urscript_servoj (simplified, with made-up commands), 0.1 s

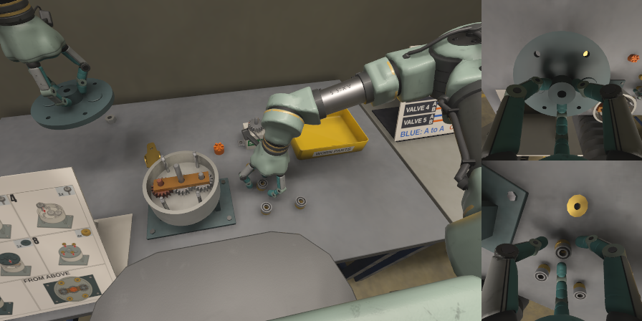R joints 96 35 -119 116 -115 69 -28, 429 -135 29, 0 11 -99, 0 -99 -11, 51, tips 0 -34 146, 29 16 147, -29 17 146. L joints 112 35 -108 71 -108 111 -63, 589 275 260, 0 0 -100, 50 -87 0, 33, tips 0 25 145, 22 -12 146, -21 -12 146. Torso joints 347. Camera 102 -13 574, 60 -11 -79, -18 -98 0
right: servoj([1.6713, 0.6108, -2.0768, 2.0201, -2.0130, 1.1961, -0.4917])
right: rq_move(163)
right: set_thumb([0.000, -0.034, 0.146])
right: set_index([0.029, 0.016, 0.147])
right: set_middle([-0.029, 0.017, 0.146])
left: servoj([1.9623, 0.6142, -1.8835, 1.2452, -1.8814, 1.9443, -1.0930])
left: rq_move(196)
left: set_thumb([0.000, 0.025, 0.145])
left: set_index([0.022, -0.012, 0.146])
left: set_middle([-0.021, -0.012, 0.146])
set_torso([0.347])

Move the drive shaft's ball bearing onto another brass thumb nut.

right: servoj([1.6896, 0.6162, -2.0709, 2.0299, -1.9987, 1.2079, -0.4989])
right: set_thumb([0.000, -0.033, 0.146])
right: set_index([0.030, 0.016, 0.147])
right: set_middle([-0.030, 0.017, 0.146])
left: servoj([1.9667, 0.6141, -1.8837, 1.2456, -1.8814, 1.9480, -1.0943])
left: rq_move(222)
left: set_thumb([0.001, -0.002, 0.130])
left: set_index([-0.014, 0.011, 0.117])
left: set_middle([0.010, 0.004, 0.126])
